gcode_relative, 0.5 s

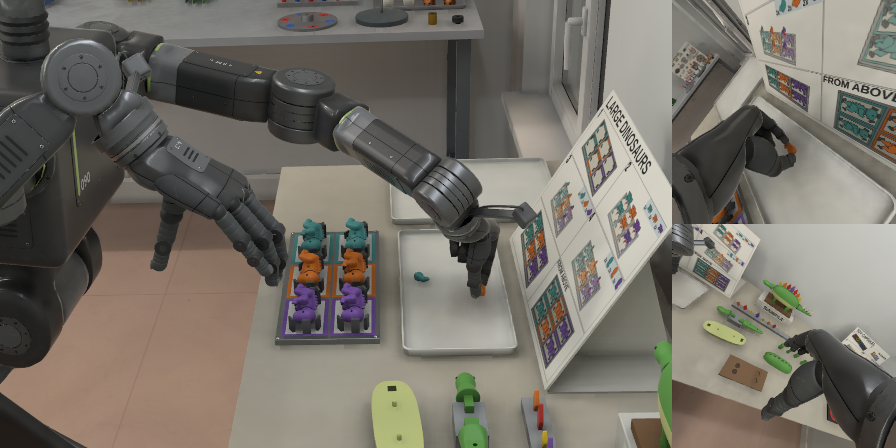R 357 -398 333, 0 0 -100, 100 0 0, 96, tips 15 -12 123, 21 106 124, 4 106 125, -13 107 122, -28 104 102. L 621 70 41, 0 0 -100, -32 -95 0, 8, tips 15 -30 125, 15 -63 126, 6 -44 71, -10 -41 63, -22 -39 57. Base. Camera 599 -1266 827, -12 88 -46, 99 12 -4

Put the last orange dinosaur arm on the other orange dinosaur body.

T2 G91 G1 X-7.0 Y0.8 Z4.2 A0.0 B0.1 C-5.0 S0.0
